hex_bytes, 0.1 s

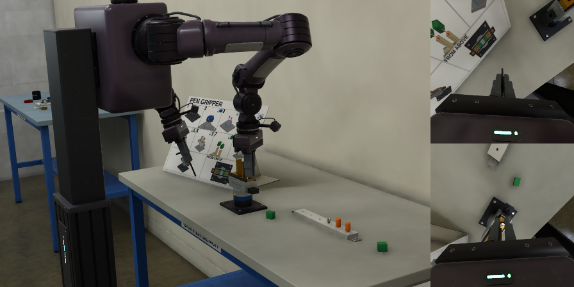R 78 504 1825, 0 100 0, -42 0 -91, 9. L -115 511 2061, 33 94 -8, -22 -1 -98, 5. Base. Camera 621, -1 22 98, 100 5 0

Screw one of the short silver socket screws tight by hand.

7FF8058037FF7FF834FFF800800800800800800FF2800800800
